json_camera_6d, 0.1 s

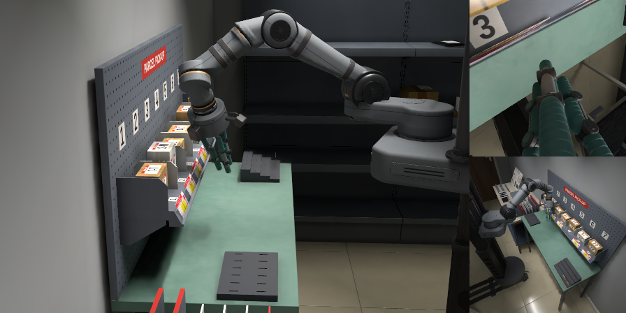R -27 23 1737, 24 74 62, -39 -51 76, 22. Camera 706, -1 -96 -29
{"arm": {"position": [-0.027, 0.023, 1.737], "rotation": [-0.886, 0.432, -0.166, -0.393, -0.512, 0.764], "gripper": 0.022}}

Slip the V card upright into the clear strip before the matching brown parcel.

{"arm": {"position": [-0.012, 0.016, 1.798], "rotation": [-0.879, 0.446, -0.168, -0.392, -0.476, 0.787], "gripper": 0.022}}
